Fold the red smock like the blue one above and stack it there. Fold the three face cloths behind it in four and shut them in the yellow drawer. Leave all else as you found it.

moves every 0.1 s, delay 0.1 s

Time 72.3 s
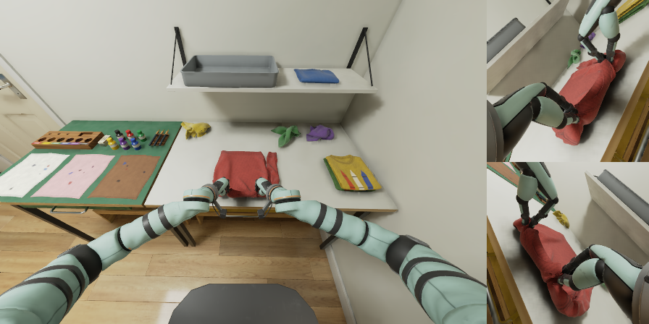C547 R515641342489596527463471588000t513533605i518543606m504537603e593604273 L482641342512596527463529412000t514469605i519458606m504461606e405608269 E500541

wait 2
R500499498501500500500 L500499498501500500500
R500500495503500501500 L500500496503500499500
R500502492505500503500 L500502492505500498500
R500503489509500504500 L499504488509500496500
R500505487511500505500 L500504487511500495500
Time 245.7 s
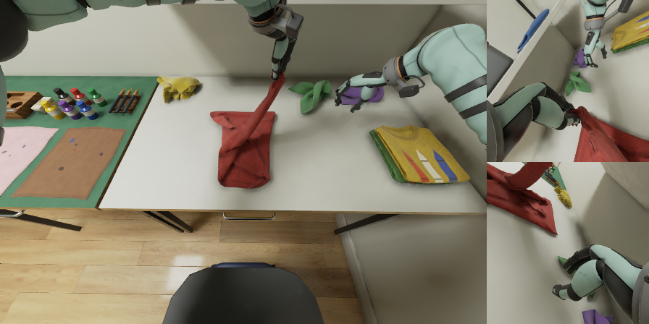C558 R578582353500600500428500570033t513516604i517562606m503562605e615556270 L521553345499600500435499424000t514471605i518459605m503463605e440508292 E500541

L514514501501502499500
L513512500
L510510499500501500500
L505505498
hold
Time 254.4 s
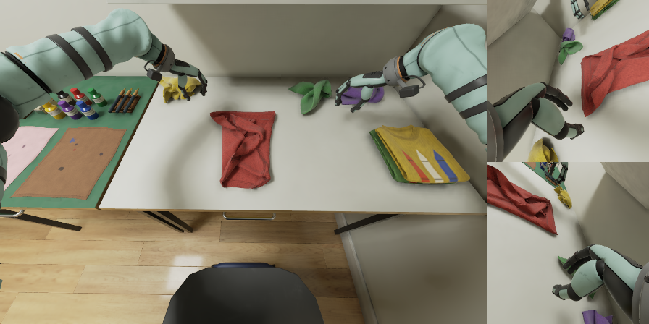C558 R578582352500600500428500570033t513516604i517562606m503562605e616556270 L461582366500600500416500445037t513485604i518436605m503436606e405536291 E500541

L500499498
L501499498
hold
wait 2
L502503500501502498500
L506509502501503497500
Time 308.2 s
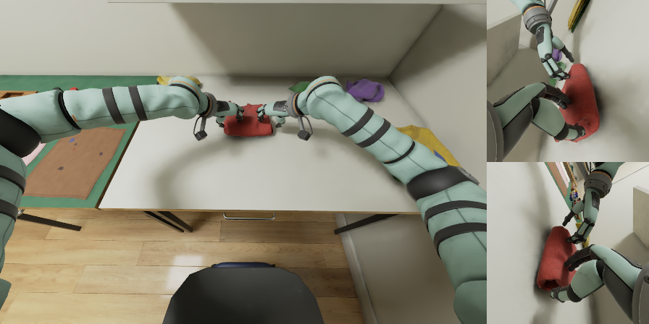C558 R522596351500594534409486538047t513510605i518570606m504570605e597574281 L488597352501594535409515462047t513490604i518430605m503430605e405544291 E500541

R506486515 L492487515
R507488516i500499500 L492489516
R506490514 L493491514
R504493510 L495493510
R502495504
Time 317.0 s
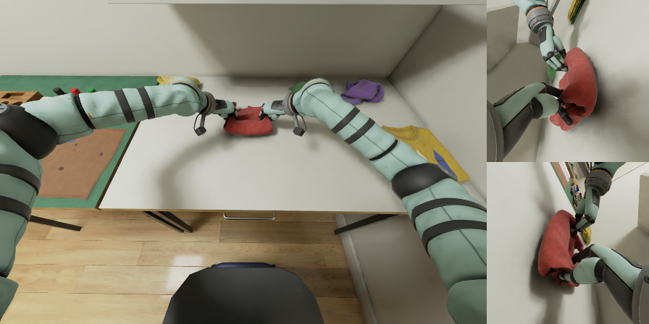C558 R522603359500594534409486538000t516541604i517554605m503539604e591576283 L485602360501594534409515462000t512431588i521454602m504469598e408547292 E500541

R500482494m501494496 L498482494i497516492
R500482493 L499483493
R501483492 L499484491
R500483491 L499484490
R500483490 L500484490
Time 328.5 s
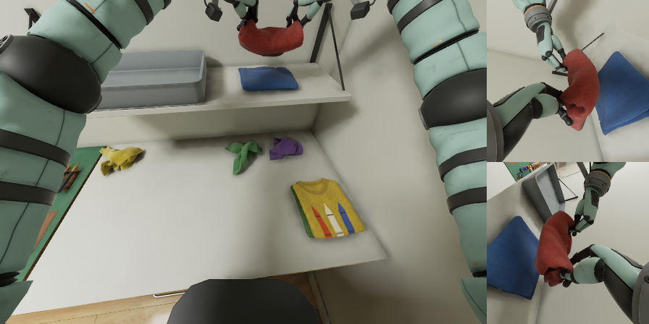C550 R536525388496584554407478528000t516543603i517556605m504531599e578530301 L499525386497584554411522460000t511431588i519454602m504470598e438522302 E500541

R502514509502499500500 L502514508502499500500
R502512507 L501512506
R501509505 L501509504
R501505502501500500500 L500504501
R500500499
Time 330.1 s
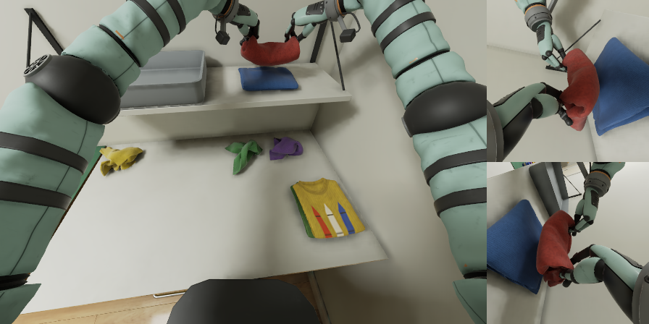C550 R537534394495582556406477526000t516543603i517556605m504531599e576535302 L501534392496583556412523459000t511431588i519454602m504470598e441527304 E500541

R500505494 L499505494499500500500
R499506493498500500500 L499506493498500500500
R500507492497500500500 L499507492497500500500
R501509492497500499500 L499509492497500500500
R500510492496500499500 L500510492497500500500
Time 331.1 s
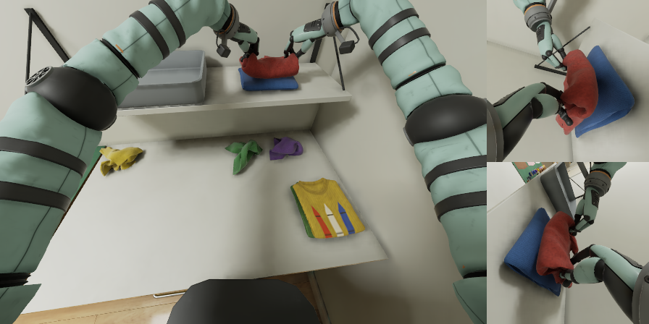C550 R538544389497590544406482529000t516543603i517556605m504531599e580539302 L501544386496590544412518456000t511431588i519454602m504470598e438531304 E500541

R501506495495500499500 L500505494495500499500
R500503496 L499503495
R500500497
hold
R500499498500500500500
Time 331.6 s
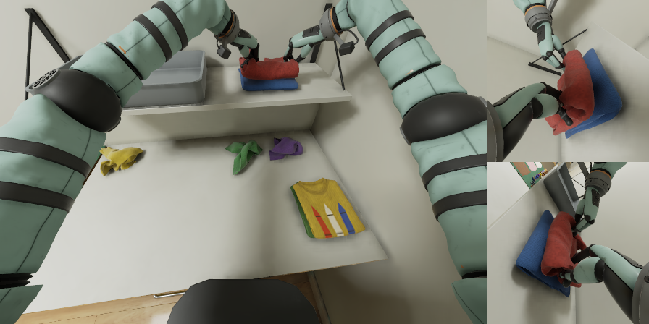C550 R538547387497593537406485530000t516543603i516556605m504531599e578539302 L502547385497593537412516455000t511431589i519454602m504470598e439531305 E500541

hold
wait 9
R500498498 L499498498
R500496497 L499497498500500501500
R501495496 L500496497
R501496496500500500500 L500496496
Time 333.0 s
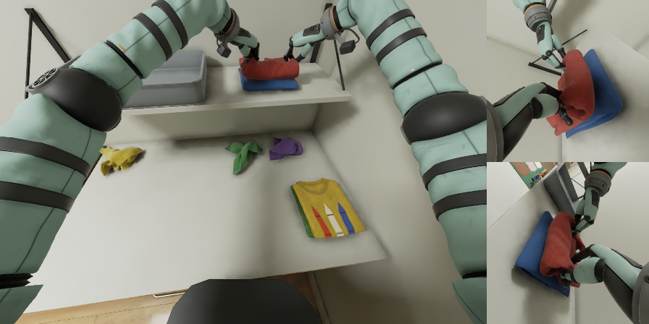C550 R538546387497593537406485530000t516543603i516556605m504531599e578538302 L502546385497593537412515455000t511431589i519454602m504470598e439531305 E500541

R501497495 L499496495500500500500
R500497494499500500500 L499497494499500500500
R500498494 L500498494
R500499494499500500500 L500499494499500500500
R500500494499500500500 L499500494e499498500
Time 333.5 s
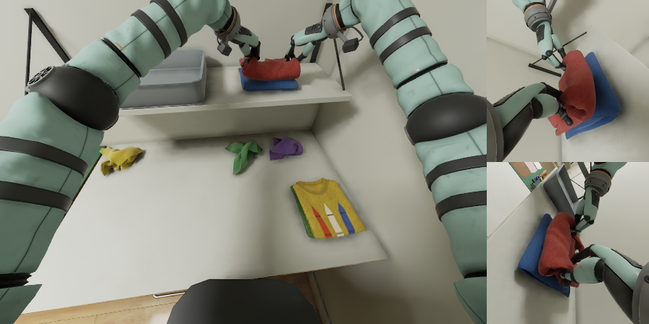C550 R538545385497593536406485530000t516543603i517556605m504531599e580538301 L502545383496593536412514454000t511431589i519454602m504470598e438530304 E500541

R500501495499500500500 L499501495499500500500
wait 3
Rm500498499
Rt502526482i500476490m500503501 Lt504503503i498511496m500494503
Rt499502496i501491497m499518505 Lt502526513i499497501m499484506
Rt496477501i500505500m499527506 Lt500549516i499485503m499469507
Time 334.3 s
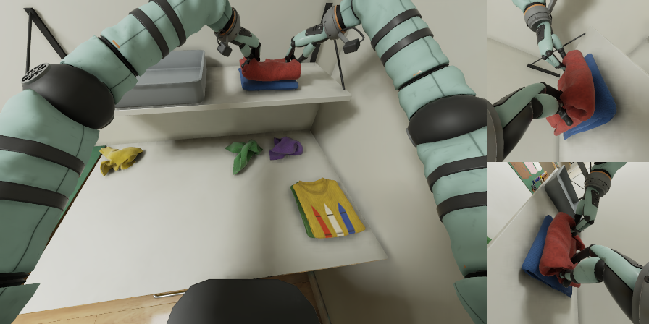C550 R538546384497594535406485530000t516543603i518556605m504532599e581539301 L502546382497594535412514454000t511431589i519453602m504469598e437529304 E500541

Rt495471502i498508500 Lt498552514i500484502
Rt496469501i498509500m499522502 Lt499550512i500481503m500472505
Rt499485500i499507500 Lt502548507i499483502m500476503
Rt500496500i500502500m500506500 Lt503523500i498489500m501483500
Lt501504500m500488500
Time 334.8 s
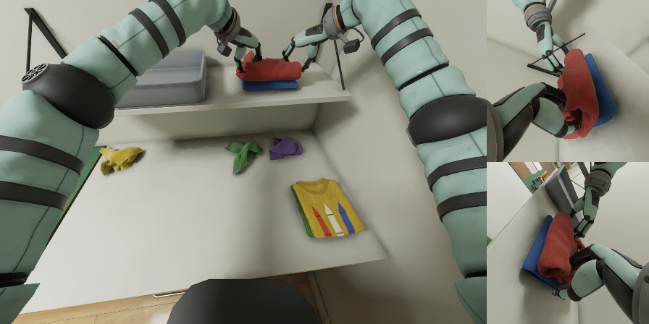C550 R539546384497594535406486531040t512513604i517565605m503565605e581539301 L502546382496594535412514454043t513489604i518433606m504434605e437530304 E500541

Ri501498500m500498500 Lt500498500i499495499m500492499
Rm500499500 Lt500479498i500512499m500507499
Ri500499500 Lt502465491i500525496m500517498
Lt504459485i500531493m500520497
Lt504469486i500525492m500518497
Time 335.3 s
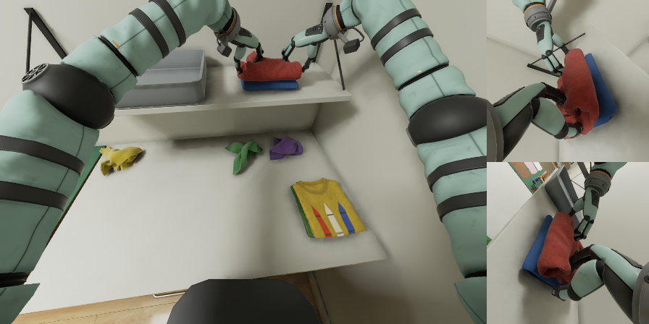C550 R538546384497594535406486531037t512514605i518564605m503564605e581539301 L502546382496594535412514454027t513476603i517439604m504433604e437530304 E500541

Lt501487495i500514495m500512498
Lt500495499i500511498m500506501
Lt500500501i500508499m500501502
Lt499504503i500505500
Lt499505503i500504500
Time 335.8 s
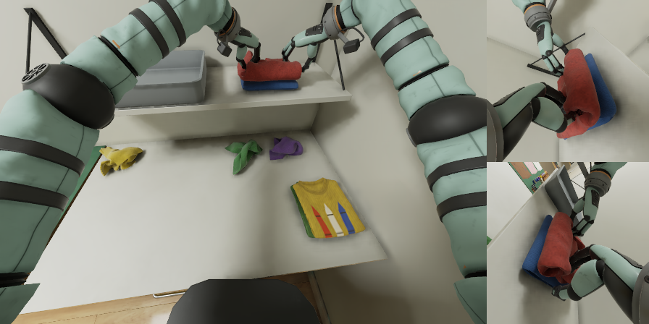C550 R538546384497594535406486531037t512515605i518564605m503564605e581539301 L502546382496594535412514454000t514462600i517449604m504450603e437530304 E500541

Lt499505502i500502500m500500501
Lt499504501
Lt499503501m500500501
Lt500503501i500499500
hold
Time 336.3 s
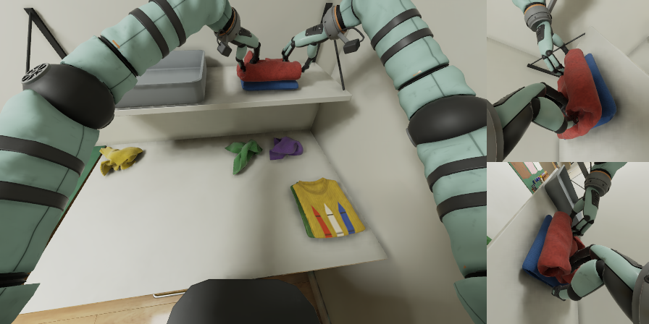C550 R538546384497594535406486531037t512515605i518564605m503564605e581539301 L502546382496594535412514454007t513470603i517451605m504450604e437529304 E500541

Lt500502501
hold
R499497498 L499498498t500502501
R500496498 L499496498
R500496498 L498495498
R500495498 L498495498
R500494498 L499494498
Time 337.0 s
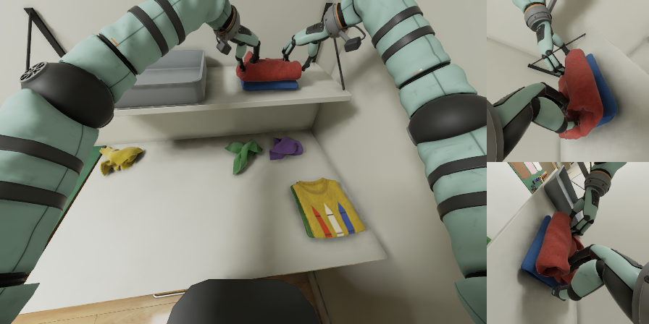C550 R539545384497594535406486530037t512515605i518564605m503564605e581539301 L502545382496594535412514454010t513473604i517450605m504450605e437529304 E500541

R500494498 L499494498
R500494498 L499494498
R499494498 L498494498
R499493498 L498494498
R500494498 L498494498
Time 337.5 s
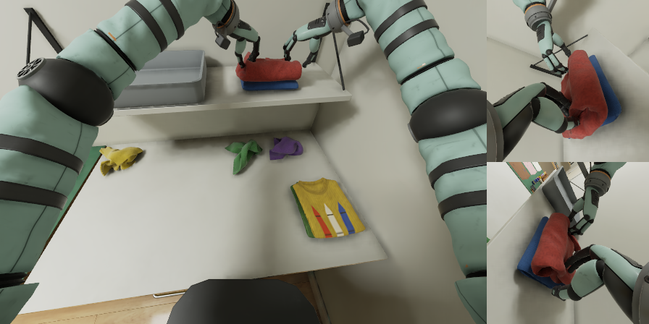C550 R539542384497594535406486531037t512515605i518564605m503564605e580536301 L501542382496594535412514454010t513473604i517450605m504450605e438528304 E500541

R500494497 L499494498
R500494497 L499494498
R500495498 L499495498
R499495498 L498495498t500504500i500495501m500495501
Lt500509500i500489501m500490501
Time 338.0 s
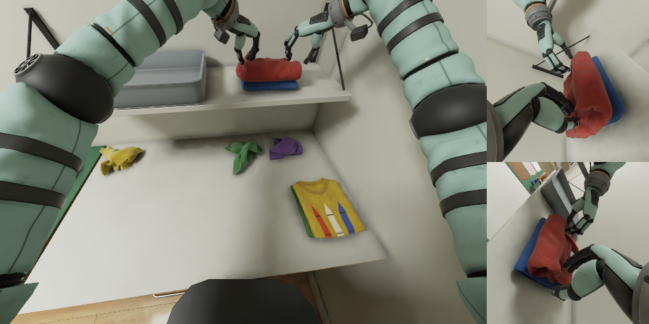C550 R539540384497594535406486530037t512515605i518564605m503564605e579535301 L501540382496594535412514454010t513473604i517450605m504450605e439527304 E500541

Lt500512500i500487501m500487501
Lm500491500
hold
hold
R500493497 L499493497
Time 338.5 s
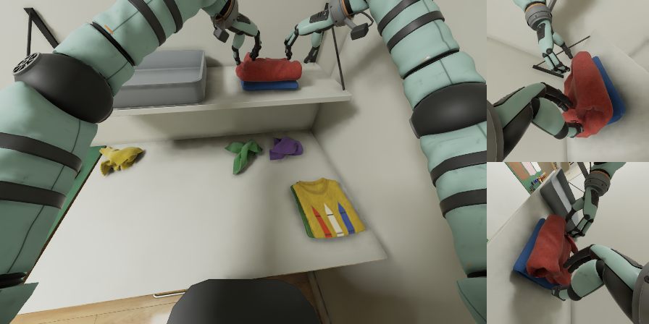C550 R539540384497594535406486530037t512515605i518564605m503564605e579535301 L501540382496594535412514454035t513484604i517437606m504437605e439526303 E500541

R500486497 L498486496
R499482495 L496482494
R498481493 L495480493
R498480491 L494480491
R497480489 L494480489
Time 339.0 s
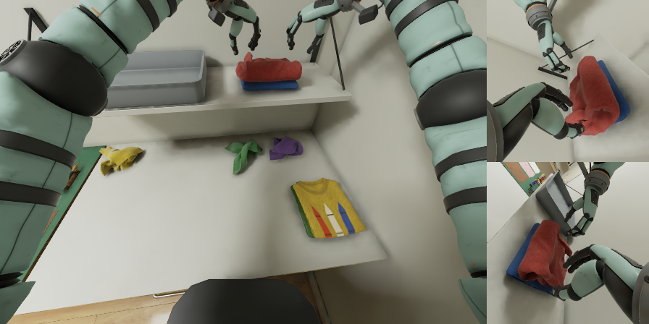C550 R539532382497594535406486530037t512515605i518564605m503564605e577530301 L500532380496594535412514454036t513485604i517436606m504437605e439523302 E500541

R497481487 L493481487
R497481486 L492482486
R497482485e504491496 L492482486
R497484486 L492483487
R497486488 L494486488
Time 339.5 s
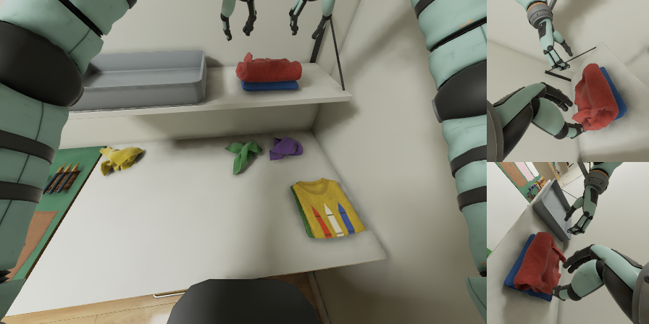C550 R538522376497594535406486531037t512515605i518564605m503564605e580525299 L496522373496593535412514454036t513485604i517436606m504437605e433518300 E500541

R497488490 L494489490
R498493494 L497493494
R499497497
hold
hold
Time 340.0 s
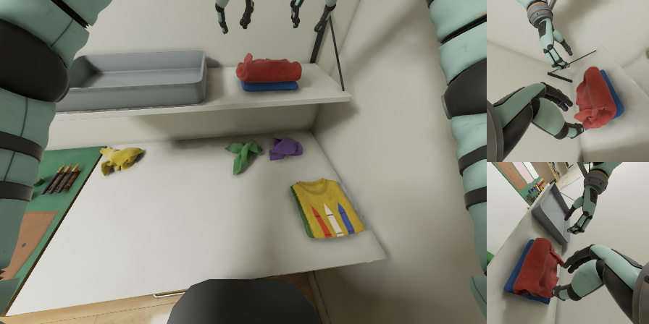C550 R537519373497594535406486531037t512515605i518564605m503564605e580524298 L494519371496594535412514454036t513485604i517436606m504437605e432516300 E500541

L502500502501499501500t500502500i500498500m500498500
L505502506502497502500t500508500i500492500m500492500
L507504508504496504500t500511500i500489500m500489500
R500499498 L509505510505495505500
L510505512505494506500
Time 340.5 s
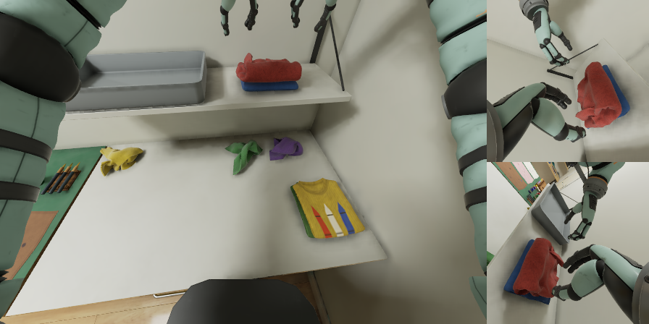C550 R537519373497594535406486531037t512515605i518564605m503564605e580524298 L497521375491592538414512451052t513493605i517428606m504428605e436516300 E500541

L510506513505493506500
L510507512505494505500
L509508511505494505500
L508509511504495504500
L507510510
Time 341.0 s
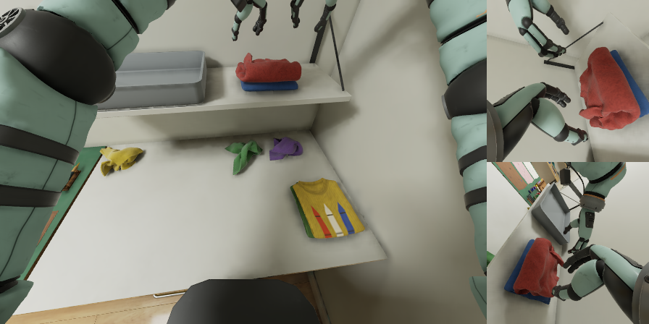C550 R537519373497594535406486531037t512515605i518564605m503564605e580524298 L502526384476587544420507441058t513496604i517425606m504425605e450517300 E500541

L506511510502499501500
L504512509
L504513508
L504514508
L503514506
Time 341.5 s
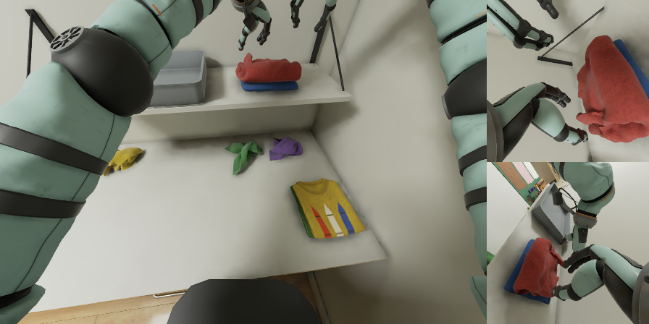C550 R537519373497594535406486531037t512515605i518564605m503564605e580524298 L506533389475586545420507441058t513496604i517425606m504425605e459519299 E500541

L501515504e527508493
L499515502e509510499
L497514500e486511509
L491512499e474508512
L487510497e472506511
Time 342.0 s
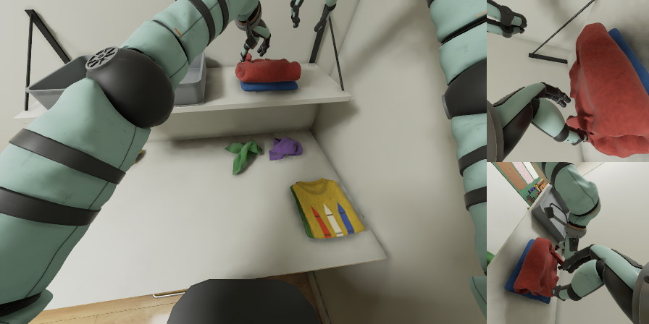C550 R537519373497594535406485531037t512515605i518564605m503564605e580524298 L506542393474586545420507441058t513496604i517425606m504425605e464524299 E500541

L484506496
L483502496
L482499495
L480498495
L481495495
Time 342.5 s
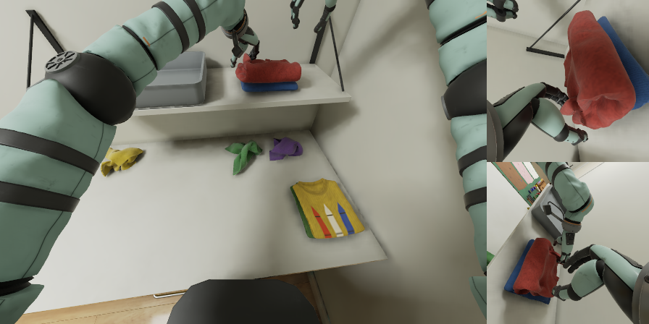C550 R537519373497594535406485531037t512515605i518564605m503564605e580524298 L498544392474585545420507441058t513496604i517425606m504425605e448526303 E500541

L483493494
L487490494
L491486493
L495484492
L498483491
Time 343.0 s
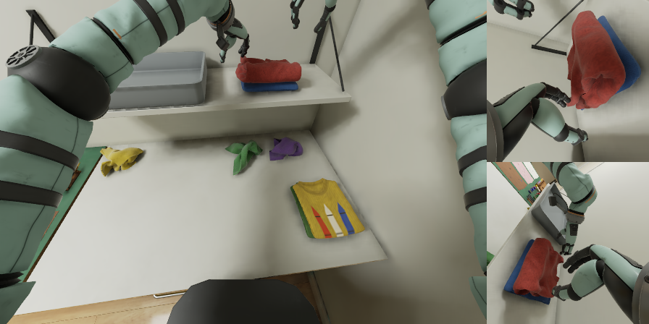C550 R537519373497594535406486531037t512515605i518564605m503564605e581524298 L491540390475586545420508441058t513496604i517425606m504425605e439524303 E500541

L502483489499501498500
L504484488498502496500
L505486488497503494500
L507487487497503494500
L508487487498502495500
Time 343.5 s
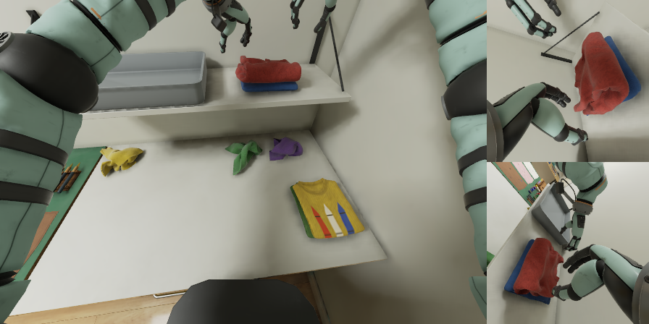C550 R537519373497594535406486531037t512515605i518564605m503564605e580524298 L493532385482589543419511443058t513496604i517425606m504425605e437521302 E500541

L508487487498502495500
L508488487498503495500
L507488487497503494500e500495498
L506489489498502495500
L504492491499501497500
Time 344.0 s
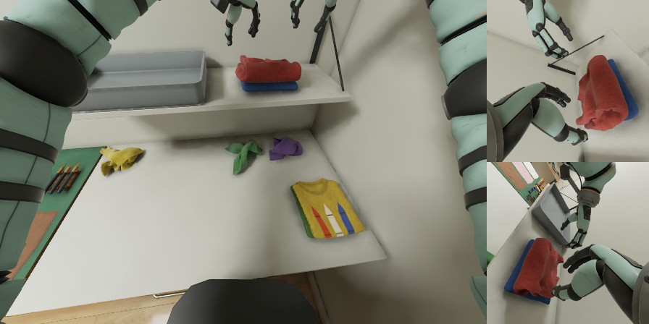C550 R537519373497594535406486531037t512515605i518564605m503564605e580524298 L498525378493592539417517446058t513496604i517425606m504425605e436518301 E500541

L502495494
hold
hold
hold
R499504500500500499500 L502502499499501501500t500494500i500503500m500506500
R498509502499501498500 L505506498498502502500t500489500i500509500m500511500
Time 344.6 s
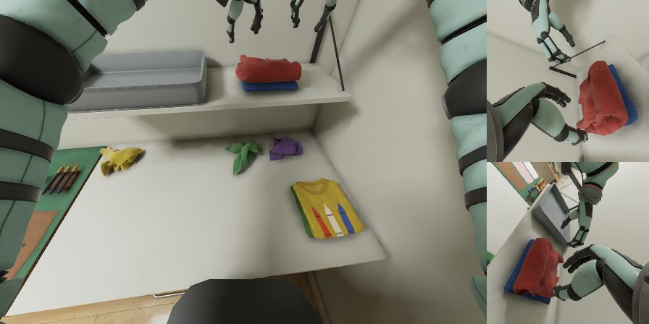C550 R537520373498594535406486531037t512515605i518564605m503564605e580524298 L500525377494592538417517447057t513495605i517426606m504426605e437517301 E500541

R498512504499501497500 L507509498496502503500t500494500i500510500m500507500
R498513505499500497500 L507511499495503503500t500496500i500508500m500505500
R499515505498500497500 L508512499496503504500t500497500m500503500
R499516505498501496500 L508512498496503504500t500491499i500506499m500504499
R498517504499501496500 L507513498496503503500t500499500i500501500m500501500
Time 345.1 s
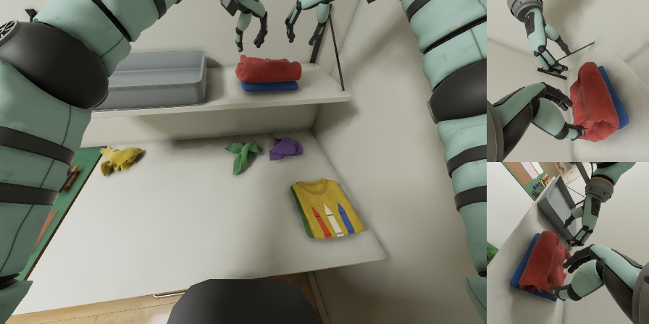C550 R536529377504595532406493532037t512515605i518564605m503564605e578527300 L505532377490595531413507451037t513486604i517437606m504436605e445519301 E500541

R498517503499501496500 L505514498497502503500t500496499i500503499m500502499
R498517502 L503514498t500502500i500498500m500499500
R498517501 L501515498
R498518500 L500515498
R498518499 L500516498
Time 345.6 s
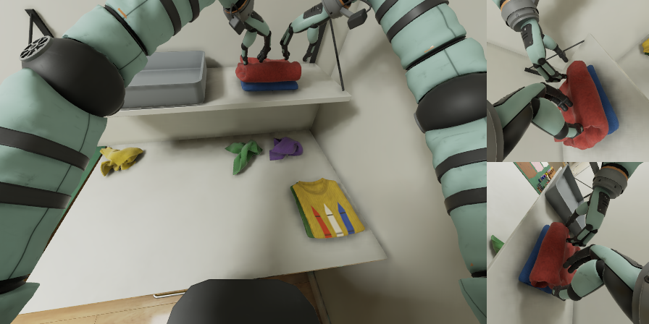C550 R536538379507595531406497533037t512515605i518564605m503564605e578531301 L506540377488595529412503452035t513485604i517437605m504436605e446522302 E500541

R499517498 L499515498
R499515498 L499513498
R499513498 L499511498
R499511498 L499511498
R499508499 L499509499i501500500
